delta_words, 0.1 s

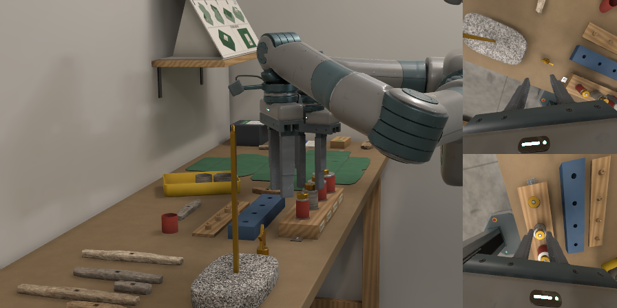R 168 398 1686, 0 100 0, -81 0 59, 35. L 89 347 1439, 0 100 0, -24 0 97, 55. Base. Camera 1290, 0 19 98, 100 2 0

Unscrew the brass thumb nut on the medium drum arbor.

R away 1 cw 37 L right 0 B500500500
